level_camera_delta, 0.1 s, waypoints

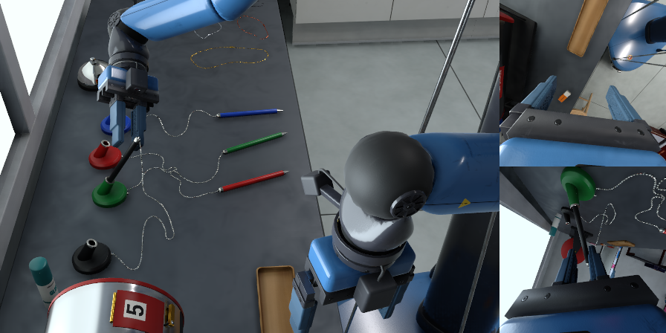R -208 639 766, 7 43 -90, 82 49 29, 24. L 102 572 379, -7 100 4, 95 6 32, 94. Camera 757, 0 68 74, 100 0 0

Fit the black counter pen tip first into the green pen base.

R501500500500500500503 L500500500
